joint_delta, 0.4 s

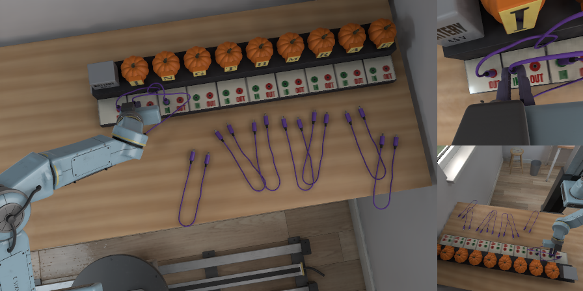R joints 7 54 -39 96 91 52 -123, 654 -286 68, 66 0 -75, -1 -100 -1, 11. Torso joints 530. Base. Camera 330 -474 1200, 15 -3 -99, -17 -99 0

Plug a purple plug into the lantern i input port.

R505521509498528500476489 B500500500
